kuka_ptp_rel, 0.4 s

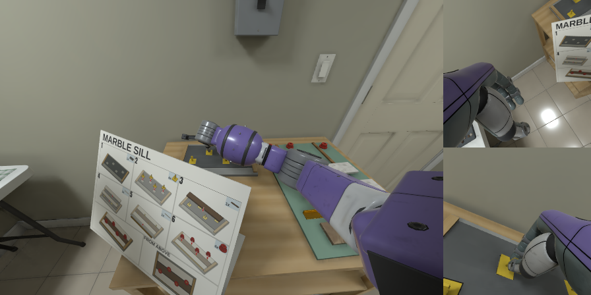R joints 82 39 -52 81 15 -78 77, 677 -315 44, 21 -6 -98, 72 -67 20, 0, tips 16 40 124, 17 53 126, 6 45 63, -10 43 56. L joints 147 30 -75 38 87 -116 -17, 559 292 423, -37 21 -91, -79 44 42, 30, tips 15 -24 125, 23 -69 125, 6 -69 125, -10 -40 66. Torso joints 392. Base. Head -33 36. Camera 172 -48 467, 67 -44 -59, -55 -83 0

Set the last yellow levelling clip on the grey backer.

R: PTP_REL {A1 4.56, A2 -4.31, A3 -0.83, A4 -8.77, A5 3.95, A6 -2.96, A7 -7.42}
R: GRIP(0.5)
L: PTP_REL {A1 0.00, A2 0.01, A3 0.01, A4 0.05, A5 0.01, A6 -0.01, A7 0.04}
L: GRIP(29.7)
